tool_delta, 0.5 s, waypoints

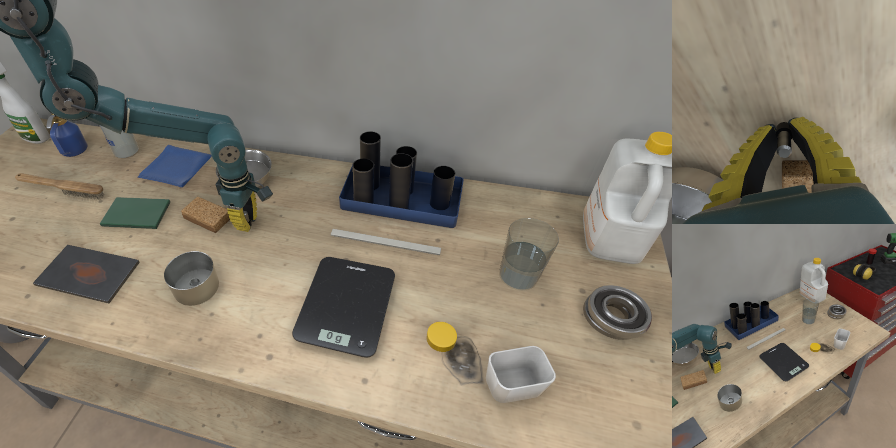R -259 813 803, 0 100 0, -28 0 -96, 16. Base. Camera 824, -4 72 70, 100 5 0

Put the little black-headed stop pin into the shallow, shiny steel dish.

R500500488500500500494
